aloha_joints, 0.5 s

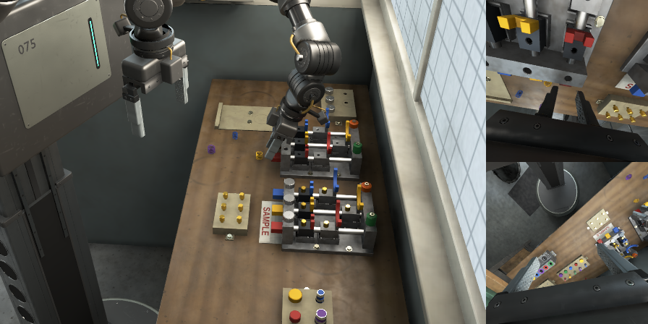R joints 135 -5 -96 119 -57 33 -138, 312 42 406, 0 0 -100, 0 100 0, 110. L joints 76 66 -109 106 -70 6 -26, 317 434 68, -32 -17 -93, 45 -89 1, 34. Torso joints 873. Base. Camera 875 -576 964, -42 65 -63, 84 54 0
[1.324, 1.158, -1.899, 1.845, -1.213, 0.102, -0.458, 0.31, 2.349, -0.090, -1.674, 2.079, -0.991, 0.572, -2.412, 1.00, 0.873, 0.000, 0.000, 0.000]

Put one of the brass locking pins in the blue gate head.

[1.322, 0.957, -1.879, 2.207, -1.263, -0.192, -0.357, 0.25, 2.348, -0.091, -1.674, 2.079, -0.991, 0.571, -2.412, 1.00, 0.874, 0.000, 0.000, 0.000]
